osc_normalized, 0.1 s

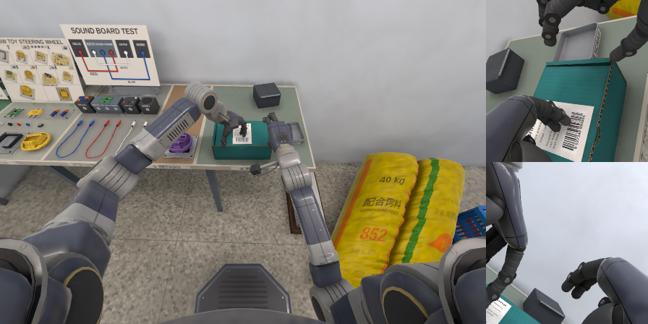R 581 -92 158, 74 11 -66, 66 10 75, 70, tips 15 4 125, 24 89 125, 6 90 126, -10 41 66, -21 39 60. L 586 36 118, -7 7 -99, -70 71 10, 85, tips 15 3 125, 24 -96 126, 6 -98 126, -10 -40 66, -21 -39 60. Base. Head 0 54. Camera 106 0 632, 59 0 -81, 0 -100 0

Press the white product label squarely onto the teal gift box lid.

[0.015, -0.089, 0.026, -0.012, 0.045, 0.034, -0.45, 0.000, 0.000, 0.000, 0.000, 0.000, 0.000, 0.000, 0.000, 0.000, 0.000, 0.000, 0.000, 0.000, 0.000, 0.000, -0.018, 0.000, -0.028, 0.000, 0.000, 0.000, -0.75, 0.000, 0.000, 0.000, 0.000, 0.000, 0.000, 0.000, 0.000, 0.000, 0.000, 0.000, 0.000, 0.000, 0.000, 0.000, 0.000, 0.000, 0.000, 0.000, 0.000]
